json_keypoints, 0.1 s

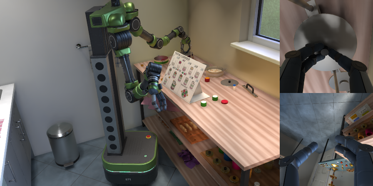R 351 -620 1015, 28 -42 -87, 36 88 -31, 36, tips 0 -27 145, 12 26 147, -12 26 147. L 526 743 867, 0 -1 -100, 99 15 0, 5, tips 0 11 144, 12 -14 146, -12 -9 145. Base. Camera 461 -1870 1762, -15 88 -45, 99 12 -9
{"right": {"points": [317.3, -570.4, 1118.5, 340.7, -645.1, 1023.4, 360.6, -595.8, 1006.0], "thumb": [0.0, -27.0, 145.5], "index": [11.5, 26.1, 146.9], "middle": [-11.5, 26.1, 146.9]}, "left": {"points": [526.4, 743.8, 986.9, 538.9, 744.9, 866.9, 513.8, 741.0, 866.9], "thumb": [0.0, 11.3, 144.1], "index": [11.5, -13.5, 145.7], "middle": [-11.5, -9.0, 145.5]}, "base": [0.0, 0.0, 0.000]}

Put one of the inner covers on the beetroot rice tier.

{"right": {"points": [317.4, -570.7, 1118.5, 340.7, -645.3, 1023.2, 360.6, -595.9, 1005.9], "thumb": [0.0, -27.2, 145.9], "index": [11.5, 26.0, 147.0], "middle": [-11.5, 26.0, 147.0]}, "left": {"points": [529.4, 743.4, 980.9, 537.9, 743.1, 860.8, 518.2, 740.0, 861.0], "thumb": [0.0, -5.0, 136.3], "index": [11.5, 5.2, 136.9], "middle": [-11.5, 3.6, 139.9]}, "base": [-0.1, 0.1, 0.000]}
